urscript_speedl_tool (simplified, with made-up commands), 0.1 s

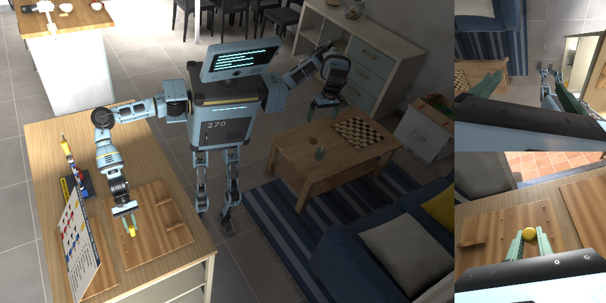R -334 1316 784, 34 69 -64, -88 -1 -48, 25. L 491 890 1130, 0 100 0, -97 0 -25, 110. Base. Camera 1403, 5 71 70, 100 -8 0

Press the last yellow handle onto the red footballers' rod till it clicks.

right: speedl(in_tool([0.047, -0.014, -0.248, 0.00, 0.00, 0.00]), a=5)
right: rq_move(254)
left: speedl(in_tool([0.000, 0.000, 0.000, 0.00, 0.00, 0.00]), a=5)
left: rq_move(0)
set_base([0.000, 0.000, 0.00])
